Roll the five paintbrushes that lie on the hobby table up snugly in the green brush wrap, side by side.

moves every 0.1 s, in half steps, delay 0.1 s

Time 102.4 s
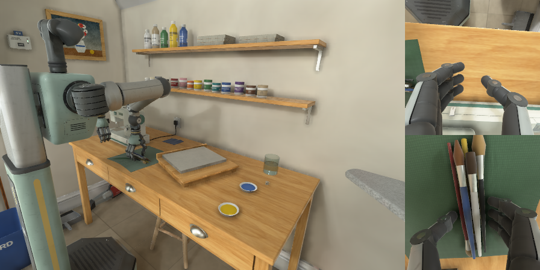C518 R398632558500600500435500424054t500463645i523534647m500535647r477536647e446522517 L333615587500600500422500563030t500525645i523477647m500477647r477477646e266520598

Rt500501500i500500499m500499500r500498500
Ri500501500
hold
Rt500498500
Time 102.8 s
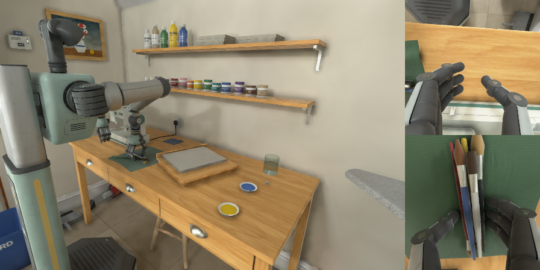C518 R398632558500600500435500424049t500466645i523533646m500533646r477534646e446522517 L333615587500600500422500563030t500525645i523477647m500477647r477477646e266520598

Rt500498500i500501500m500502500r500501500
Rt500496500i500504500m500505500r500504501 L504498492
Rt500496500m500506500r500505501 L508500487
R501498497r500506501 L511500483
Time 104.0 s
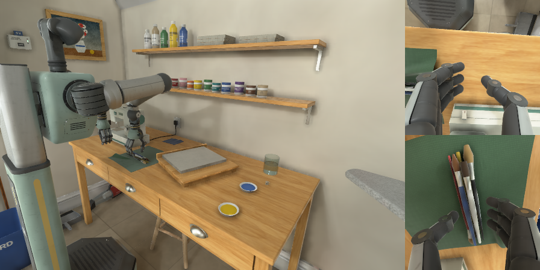C518 R398623555500600500427500432046t500468645i523530647m500532647r477532647e449517515 L340616579500600500422500563030t500525645i523477647m500477647r477477646e277517602

R498488471500536500500t500501500i500499500m500499500r500498500 L519500475
R500490468500536500500t500502500i500498500m500498500r500497500 L519500475
R500492468502536499500i500498500m500498500r500498500e516496486 L518502473500502500500
R500494468500534500500t500506499i500497500m500497500r500497499 L520502472e543492508
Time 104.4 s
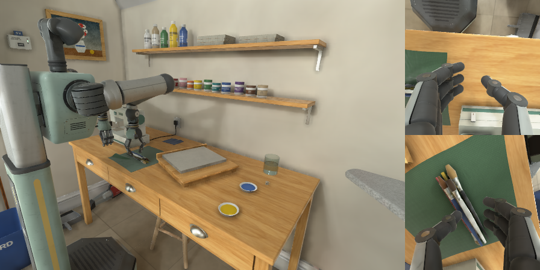C518 R398620549500600500411500454037t500472645i523526647m500527647r477526647e453517512 L344616573500600500422500563030t500525645i523477647m500477647r477477646e285516604

R500494468500534500500t500502500m500498500 L520500472
R500494468500536500500t500502500r500497500 L521500474
R500496468500536500500t500499500m500498500r500499500 L518502473
R500496468500536500500e509496490 L518502473
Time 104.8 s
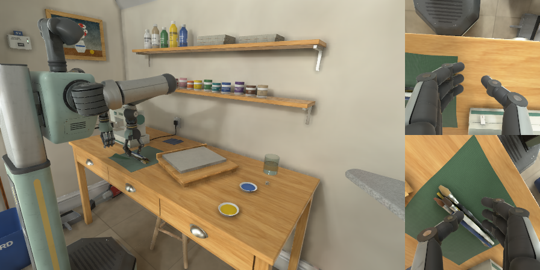C518 R398619543500600500402500479031t500476645i523524647m500524647r477523646e455517510 L348617568500600500423500564030t500525645i523477647m500477647r477477646e294515606

R499498466500536500500e506482492 L517502475
R498500465500536500500e506486492 L517500475
R500500462500536500500 L519500475500502500500
R500498464501534502500 L519500475
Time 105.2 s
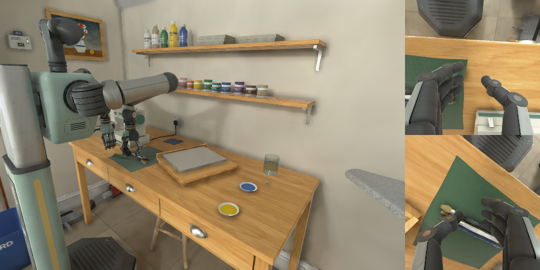C518 R398619536500600500400500507030t500475645i523523647m500523647r477523647e457515508 L352618563500600500423500564030t500525645i523477647m500477647r477477646e303515607

R502498468501534502500 L517502475
R500500470500534500500t500501500 L514502480
R499500473500536500500 L510500486
R497498473500536500500 L508500487
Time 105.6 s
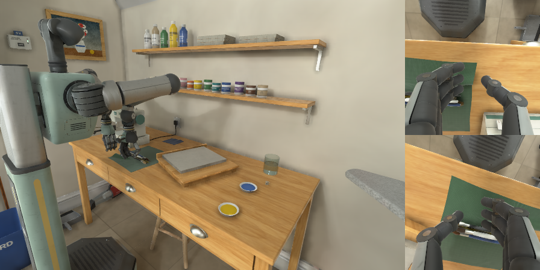C518 R398619529500600500406500533030t500475645i523523647m500523647r477523647e460517505 L356618558500600500424500564030t500525645i523477647m500477647r477477646e312516606

R498498471500534500500 L508500487
R500498468500534500500 L508500487
R500500470500534500500e502498495 L506500487
R500500481500522500500e499494498 L506500492
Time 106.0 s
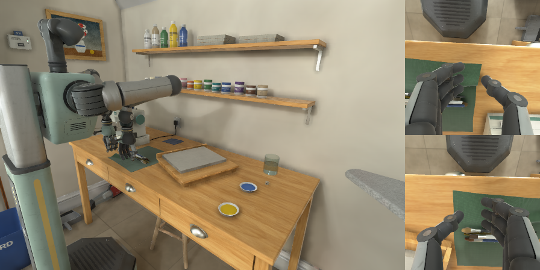C518 R398619523500600500418500557029t500476645i523523647m500523647r477523647e462519503 L358619556500600500424500564030t500525645i523477647m500477647r477477646e316516606

Re501502497 L501498496
hold
R499498498
R499500498 L500502500
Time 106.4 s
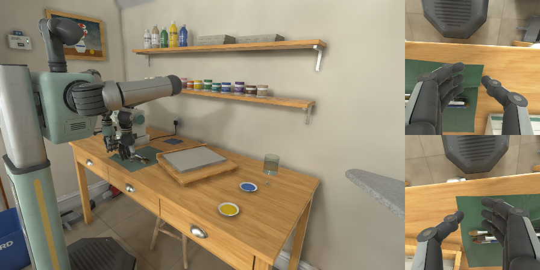C518 R398619521500600500424500565029t500476645i523523647m500523647r477523647e462518503 L358619555500600500424500564030t500525645i523477647m500477647r477477646e317516606

R500520500 L503520503
R501542502 L509540508e511526501
R503552501 L510550509
R503550501 L507550508
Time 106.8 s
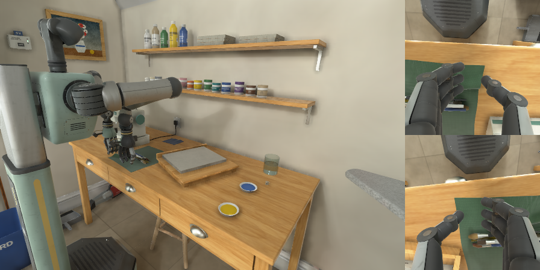C518 R398624521500600500424500565029t500476645i523523647m500523647r477523647e462522504 L359623556500600500424500564030t500525645i523477647m500477647r477477646e318519606

R500538500 L503540503
R499526498 L501526497
R499514498 L501512496
hold
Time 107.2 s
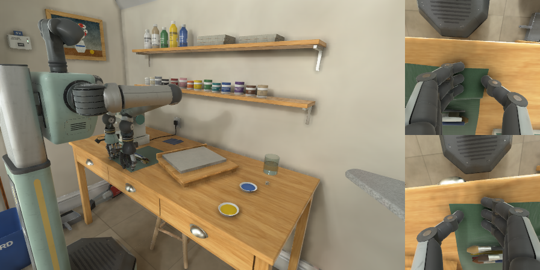C518 R398632522500600500424500565029t500476645i523523646m500522646r477522646e461529504 L360632557500600500424500564029t500525645i523477647m500477647r477477646e320526606

L499504498
Rm500501501r500502501
Ri500499501m500500501r500500501 Lt500499500i500502500m500501500r500501500
R499508498t500504500i500496500m500496500r500496500 L501504497t500495500i500505500m500505500r500504500
R497506499i500495500 L502506495
R496506501t500504500i500495500m500496500r500496500 L504506494i500505500r500504500
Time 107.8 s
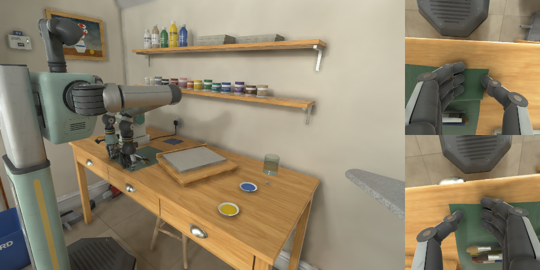C518 R398632522499600500424499565028t500476645i523522647m500521646r477521646e461529504 L360632557500600500424500565028t500524645i523479647m500478646r477478646e320526606

R496506501t500504500i500495500m500496500r500496500 L504506494t500495500i500505500m500504500r500504500
R496506501t500504500i500496500m500496500r500496500 L504506494i500505500m500504500r500504500
R496506501i500496500r500496500 L504504494t500496500i500505500m500504500
R496506501t500504501i500496501m500496501r500496501 L504504494t500496501i500505500m500504501r500504501
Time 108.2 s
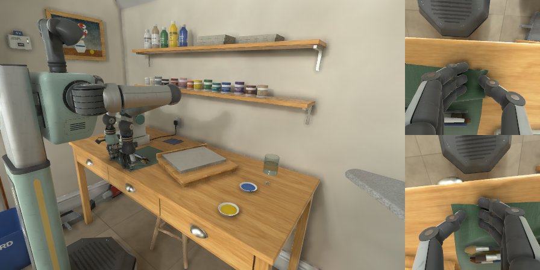C518 R397632523500600500424499565019t500480644i523517646m500517646r477516646e461529505 L361632556500600500424500565018t500519645i523484647m500484646r477483646e322526606

R496506501i500496501 L504504494t500496501i500505500m500504501
R496506501t500504501i500496501m500497501r500496501 L504504494t500496501i500505500m500504501r500504501
R496508501t500504500i500495500m500496500r500495500 L504506494t500495500i500505500m500505500r500505500
R496508501t500505500i500494500m500495500r500495500 L504506494t500495500i500505500m500505500r500505500
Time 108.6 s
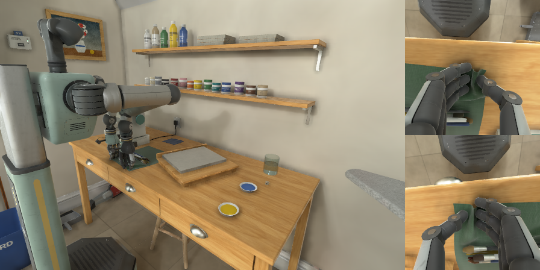C518 R396632524500600500424500565011t500483645i523513647m500512646r477512647e460529506 L362632555500600500424500565009t500516645i523490647m500489647r477488647e323526606

R496508501t500505500i500494500m500495500r500495500 L502506495t500495500i500505500m500505500r500505500
Ri500495500m500496500r500495500 Lt500496500i500505500m500505500r500504500
R499506498t500504500i500495500m500496500r500495500 L501504497500500500500t500496500i500505500m500505500r500505500
R504492501t500504500i500495500m500495500r500495500 L503490501t500501500i500505500m500501500r500505500
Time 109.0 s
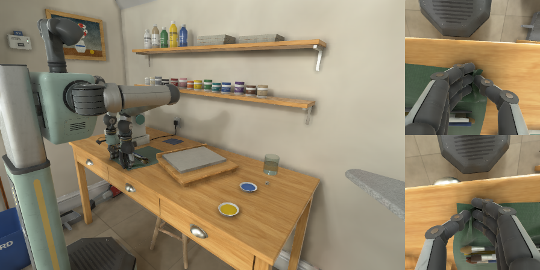C518 R395632524499600500424499565001t500488645i523507647m500507646r477506646e459529507 L363632555500600500424500565000t500511645i523495647m500493647r477493647e324526606

R508476504t500504500i500495500r500495500 L504474507r500505500
R508464506t500505500i500496500m500494500e502464495 L505464509t500497499i500502499m500503499r500501500
R506462504t500506500m500494499e506466492 L504464505t500490496i500504497m500506497r500503498
R503476501t500503499i500499500m500497499 L503478501t500485493i500506496m500509496r500505496e496480499
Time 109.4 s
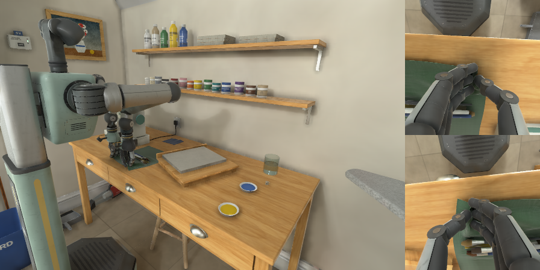C518 R397628526500600500424500565000t500489646i523502647m500506648r477501647e460525506 L364628556500600500424500565000t500512645i523500647m500494647r477498647e323523606

Rt500509496i500496498m500493497r500496499 L502492499t500483492i500506497m500510496r500506497
Rt500515493i500493497m500489495r500494497 L502496499r500504498
Rt500519490i500491496m500486494r500492496 Lt500486493m500512495
hold
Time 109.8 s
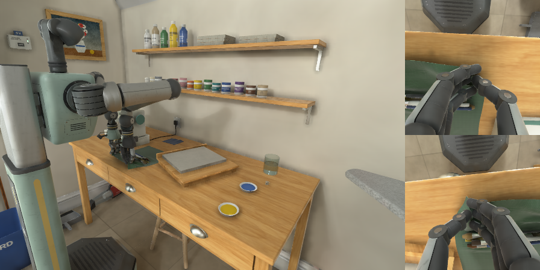C518 R397625526500600500424500565000t500490646i523498646m500507648r477498646e460523505 L365625557500600500424500565000t500507644i523506643m500491648r477503643e322520605

hold
Ri500499499
hold
hold
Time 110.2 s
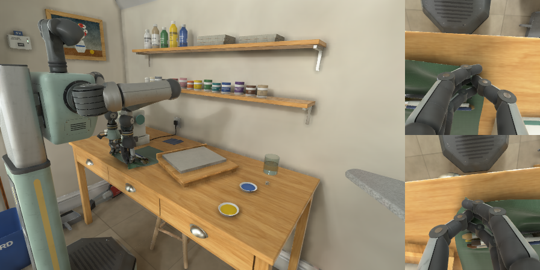C518 R397625526500600500424500565000t500492645i523492643m500508649r477493643e460523505 L365625557500600500424500565000t500507644i523507643m500491648r477503643e322520605

hold
hold
R513486514 L511484513
R529474530 L524472528
R540472541 L535474539
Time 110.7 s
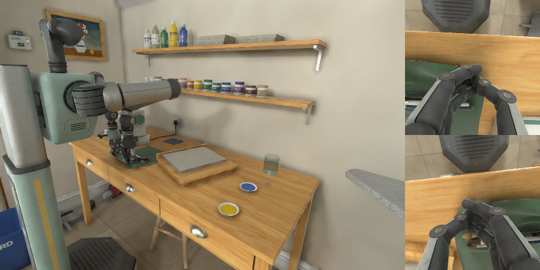C518 R398624527500600500424500565000t500493645i523492643m500508649r477492643e461522505 L365624558500600500424500565000t500507644i523507643m500491648r477503643e322519605

R543480546 L538484544
R542490547 L539492546
R541500545 L536500543e509496497
R534510537 L531512536
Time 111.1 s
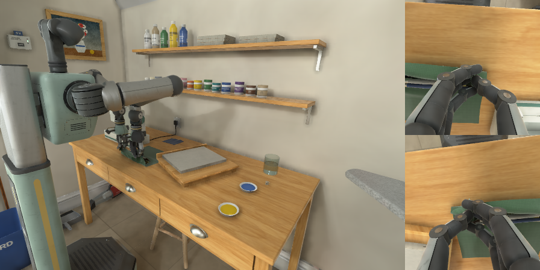C518 R407620538499600500424500565000t500493645i523492643m500508649r477492643e463518501 L374620568500600500424500565000t500507644i523507643m500491648r477503643e320516605

R530518532 L527518531
R525516530 L524516526
R524512528 L524510526
R524510526501500497500e492500509 L521508524
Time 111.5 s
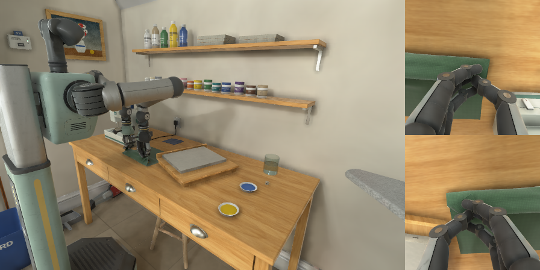C518 R414623546499600500424500565000t500493645i523492643m500508649r477492643e464520501 L380623575500600500424500565000t500507644i523507643m500491648r477503643e323517605

R523506524 L521506524
R516502516t500510495i500506502m500489495r500505502 L512502517t500492496i500495501m500509496r500496501
R510502505t500500498i500515503m500499497r500514503 L505500509t500502499i500486503m500501498r500488503
R507500502t500492500i500518504m500505498r500519504 L502500506t500508501i500481503m500496498r500484503
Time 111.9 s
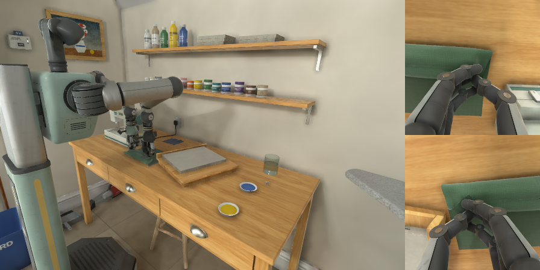C518 R419624551500600500424500565000t500493645i523493643m500509649r477493643e463520502 L384625581500600500424500565000t500507644i523506643m500491648r477503643e324518605

R507498502t500491501i500517503m500505498r500518503 L503500508t500510502i500484503m500495499r500486503
R510500505t500490501m500505499 L506500511t500509502
R515500512t500495500 L511500513t500505501i500495501
R522502520t500498500m500501500r500502500 L518502521t500502500m500499500r500498500
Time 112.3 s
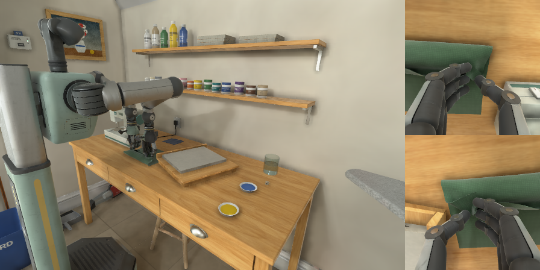C518 R421625552500600500424500565009t500486645i523511647m500513647r477512647e463520502 L385625583500600500424500564009t500514645i523488646m500487646r477488647e324519605

R526502527 L525502530
R526502527 L525502530
R526500525t500499500i500502500m500502500r500502500 L524500528t500501500i500498500m500498500r500498500e523496492
R527492523t500495500i500506500m500505500r500506500 L526492525t500505500i500495500m500495500r500495500e523490492
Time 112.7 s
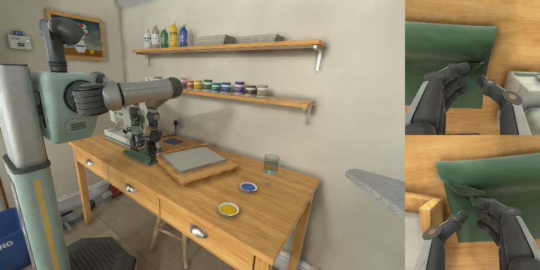C518 R426625558500600500424500565013t500484645i523514647m500514647r477514647e462521503 L390625589500600500424500565012t500516645i523486647m500486647r477486647e327519604

R531482523500500500500t500492500i500509500m500509500r500509500 L528480526t500508500i500492500m500492500r500492500e521492493
R539474529 L534474533i500492500m500493500r500493500
R548474534t500495500m500505500 L541474541m500495500r500495500
R552476541e486486513 L543478546t500503500
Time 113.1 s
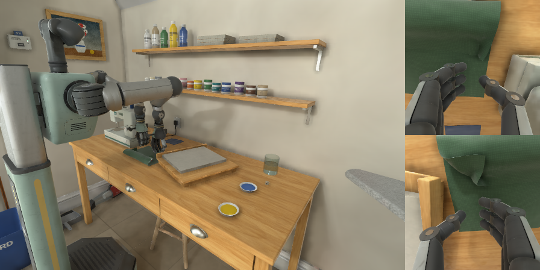C518 R434623564500600500424500565025t500478645i523521647m500521647r477521647e462519503 L397622596500600500424500565024t500522645i523480647m500480647r477480647e331517603

R548484541e481492519 L542486547i500499500
R538490536e481496519 L533490541
R526494525e483504518 L522494528
R513494513 L509496514
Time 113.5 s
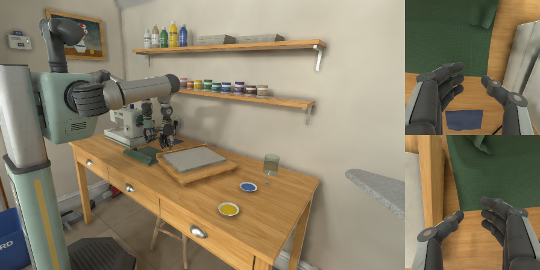C518 R444619573500600500424500565029t500476645i523523647m500523647r477523647e458517506 L406619606500600499424500564029t500524645i523477647m500477647r477477647e338516600

L501498504502500499500
hold
L499498496
hold
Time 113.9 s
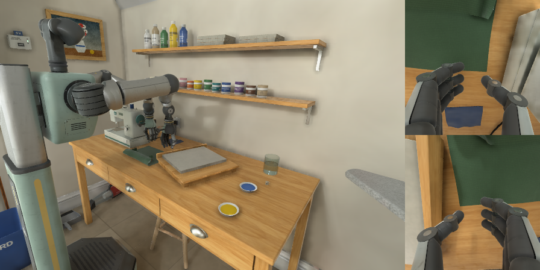C518 R446619575500600500424500565030t500476645i523523647m500523647r477523647e458517507 L407619608500600500424500565029t500525645i523477647m500477647r477477647e340516600

hold
R497522497 L499522498
R494544496 L501544497
R494554496 L501554497
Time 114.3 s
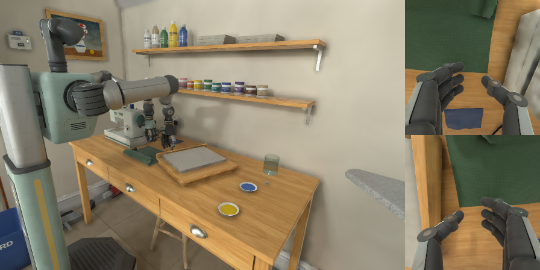C518 R445622574500600500424500565030t500476645i523523647m500523647r477523647e458518507 L407622608500600500424500565029t500525645i523477647m500477647r477477647e340517600

R497550499 L501548497
R497538497 L501538497
R497526497 L499524498
L497510497
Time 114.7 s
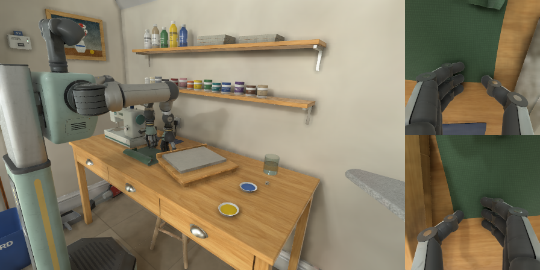C518 R445632574500600500424500565029t500476645i523523647m500523647r477523647e457526509 L408632608500600500424500565029t500525645i523477647m500478646r477477647e342524599

R499506498i500501500
L497508499
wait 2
Ri500502501
Rt500501500i500501501r500499500 L497506499t500499500r500501500
R499506498t500504500i500497500m500496500r500495500 L499506496t500496500i500504500m500504500r500504500
R497506499t500505500i500496500 L501506496t500495500r500505500
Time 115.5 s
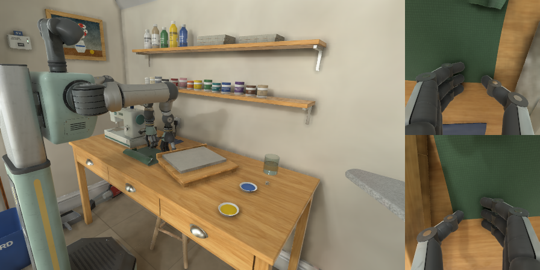C518 R445632574500600500424500565029t500475645i523522646m500522646r477523647e456526509 L408632608500600500424500565029t500525645i523477646m500478646r477478647e343525599

R496506501i500496500m500496500r500495500 L502506495i500504500m500504500r500505500
R496506501t500505500i500496500m500496500r500495500 L502506495t500496500i500504500m500504500r500505500
R496506499t500504500i500496500m500496500r500495500 L502506493t500496500i500504500m500504500r500505500
R494506500t500504500i500496500m500496500r500495500 Lt500496500i500504500m500504500r500505500
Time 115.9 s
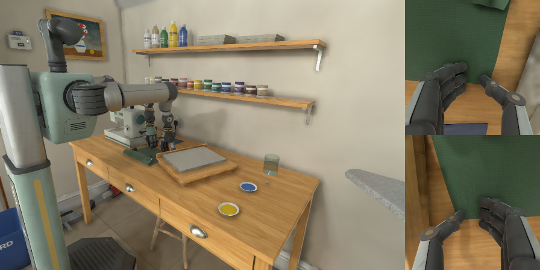C518 R444632575500600500424500565021t500480645i523518646m500519646r477517647e456527510 L409632607500600500424500565021t500520645i523481646m500482646r477482647e343525599

R494506502t500504500i500496500m500496500r500495500 L502506495t500496500i500504500m500504500r500505500
Rt500504500m500496500r500495500 L502506495t500496500i500504500m500504500r500505500
R496506499t500504501i500497501m500496501r500495500 L502506493i500504500m500504500r500505500
R494506502t500504501i500497501m500496501r500495500 L502506493t500497500i500504500m500504500r500505500
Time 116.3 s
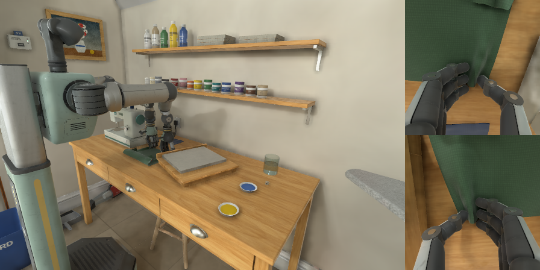C518 R443632576500600500424500565012t500484644i523514646m500514646r477512647e455527511 L409632606500600500424500565013t500516644i523486646m500486646r477488646e344525598

R494506502t500504501i500496501m500496501r500495500 L502504495t500497501i500504501m500504501
R494506502t500505500i500496500m500495500r500495500 L502504495t500497501i500503501m500503501r500504500
Rt500505500i500495500m500495500r500495500 Lt500497501i500504501m500504501r500505501
Rt500505500i500495500m500495500r500495500 Lt500496500i500505500m500505500r500505500
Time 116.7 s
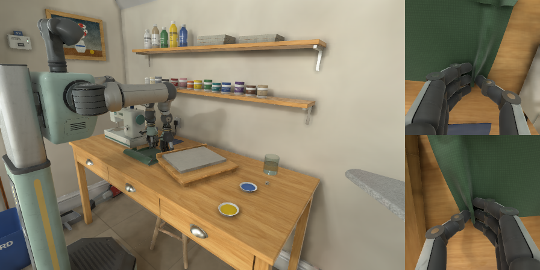C518 R442632577500600500424500565004t500488645i523509647m500509647r477507647e454527511 L410632606500600500424500565005t500513645i523490646m500491646r477493646e345525598

R496494493t500501500i500495500m500497500r500495500 L494492496t500495500i500505500m500505500r500505500
R492478490i500495500m500499499 L491476492t500495500i500506500m500505500r500505500e492478503
R492464490i500495500e504474494 L490462491t500495500i500505500m500506500r500503500
R491460486t500506498i500498499m500496499r500498499 L490460489t500494500i500505500m500507499
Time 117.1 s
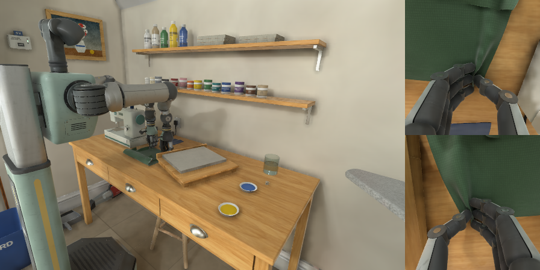C518 R442631576500600500424500565000t500490646i523504647m500508647r477501647e455526511 L410630605500600500424500565000t500510645i523495647m500493648r477498647e344523598

R494472489t500512495i500496498m500493498r500495498 L493474492t500497498i500501499m500505498r500502499
Rt500517492i500495496m500489496r500493496 L496490495t500490495i500505498m500509496r500504498
Rt500516492i500495497r500493496 Lt500484491i500507496m500513494r500507496
Lt500480490i500509496m500514494r500508496
